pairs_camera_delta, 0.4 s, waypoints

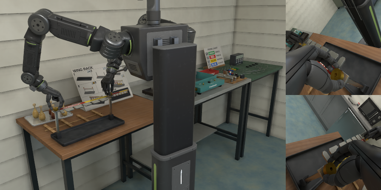R -195 -13 1605, 2 95 32, -40 30 -87, 23, tips 13 21 105, 20 56 106, 5 56 106, -8 34 56, -18 33 50. L -446 64 1386, 2 95 31, -94 12 -32, 24, tips 13 -20 105, 20 -56 105, 5 -58 105, -9 -36 47, -18 -36 43. Base. Camera 1534, -2 -95 -32

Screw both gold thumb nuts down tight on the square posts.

R: position x=+0 y=+0 z=+1 rotation rx=+0.3 ry=+6.4 rz=+2.0 grip=-18 thumb thumb_x=+2 thumb_y=+20 thumb_z=-7 index index_x=-1 index_y=-9 index_z=-3 middle middle_x=+0 middle_y=-9 middle_z=-4 ring ring_x=+0 ring_y=+0 ring_z=-3 little little_x=+0 little_y=+0 little_z=-1 | L: position x=-1 y=+0 z=+1 rotation rx=+0.0 ry=-22.9 rz=-7.8 grip=+11 thumb thumb_x=+0 thumb_y=+5 thumb_z=+0 index index_x=+0 index_y=-7 index_z=+0 middle middle_x=+0 middle_y=-6 middle_z=+0 ring ring_x=+0 ring_y=+1 ring_z=+5 little little_x=+0 little_y=+2 little_z=+4 | base forward=+0 left=+0 turn_left=+0.0
